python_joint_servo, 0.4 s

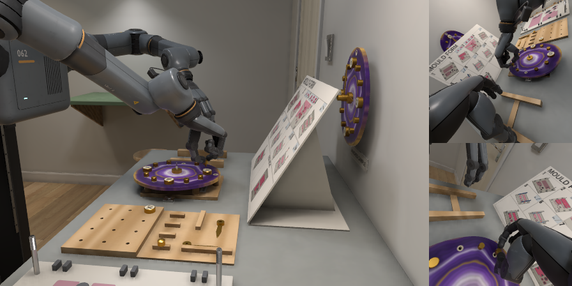R joints 96 57 -109 110 62 -29 53, 595 -36 43, -1 -1 -100, 77 64 -1, 1, tips 16 34 108, 25 56 108, 6 45 64, -13 42 57. L joints 67 87 -70 115 -89 43 -173, 507 157 100, -1 0 -100, -80 60 0, 82, tips 17 3 124, 28 -96 124, 6 -96 125, -17 -96 121. Torso joints 625. Base. Camera 765 -876 313, -17 95 -25, 98 18 0
right.servo_j([1.668, 0.986, -1.905, 1.915, 1.075, -0.509, 0.920])
right.gripper.move(0.001)
right.move_thumb(0.016, 0.034, 0.108)
right.move_index(0.025, 0.056, 0.108)
right.move_middle(0.006, 0.045, 0.064)
right.move_ring(-0.013, 0.042, 0.057)
left.servo_j([1.164, 1.522, -1.220, 2.002, -1.560, 0.753, -3.015])
left.gripper.move(0.082)
left.move_thumb(0.017, 0.003, 0.124)
left.move_index(0.028, -0.096, 0.124)
left.move_middle(0.006, -0.096, 0.125)
left.move_ring(-0.017, -0.096, 0.121)
torso.move(0.625)
base.move(0.000, 0.000, 0.000)

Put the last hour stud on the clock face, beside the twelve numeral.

right.servo_j([1.652, 0.988, -1.902, 1.912, 1.047, -0.502, 0.931])
right.gripper.move(0.000)
right.move_thumb(0.018, 0.042, 0.104)
right.move_index(0.024, 0.049, 0.104)
right.move_middle(0.006, 0.045, 0.063)
right.move_ring(-0.013, 0.041, 0.057)
left.move_thumb(0.017, 0.002, 0.124)
